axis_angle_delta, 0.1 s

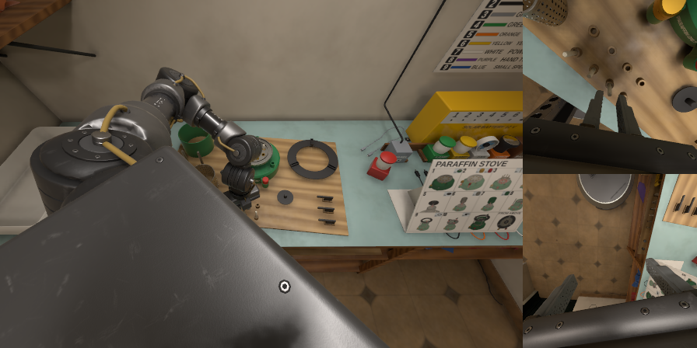R 375 -275 444, 0 0 -100, 48 88 0, 110. L 290 316 94, 0 0 -100, 94 -34 0, 22. Base. Head 43 56. Camera 102 49 780, 41 39 -83, 69 -73 0

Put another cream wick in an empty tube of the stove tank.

right position: 0.0 0.1 0.0
left position: 0.0 0.0 -0.2; rotation: -0.74 -0.36 -0.57 0.2
base: 0.0 0.0 0.0
